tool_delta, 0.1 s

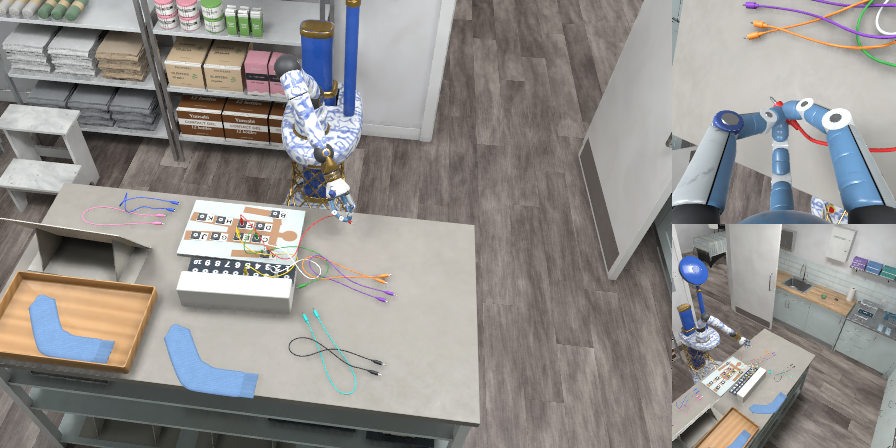R 68 1681 1451, 36 73 -59, -70 62 35, 1, tips 0 -6 142, 9 1 144, -10 1 144. Base. Camera 1796, 1 76 65, 100 -1 0

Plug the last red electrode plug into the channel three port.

R532485477497505475516t500515490i472489479m527490479 B500500500
